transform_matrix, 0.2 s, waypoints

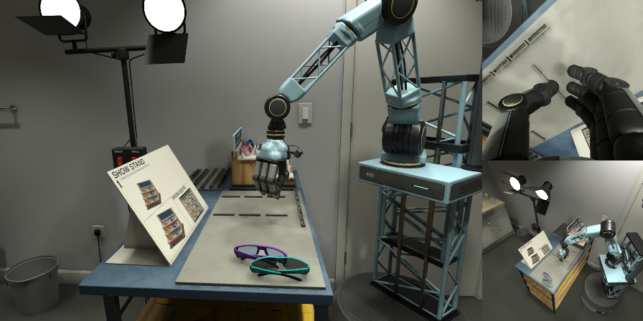R 620 -95 128, 7 1 -100, 96 26 7, 12, tips 0 -18 176, 30 16 178, 0 17 178, -30 16 178. Base. Camera 1189 709 452, -47 -85 -22, -87 49 -3
matrix: -0.261 0.963 0.066 0.620 0.965 0.261 0.009 -0.095 -0.009 0.066 -0.998 0.128; gripper: 0.012; thumb: 0.000 -0.018 0.176; index: 0.030 0.016 0.178; middle: 0.000 0.017 0.178; ring: -0.030 0.016 0.178
base: 0.000 0.000 0.000

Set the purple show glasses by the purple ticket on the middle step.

matrix: -0.378 0.923 0.074 0.662 0.926 0.377 0.024 -0.051 -0.006 0.078 -0.997 0.122; thumb: 0.000 -0.019 0.176; middle: 0.000 0.016 0.178; ring: -0.030 0.015 0.178
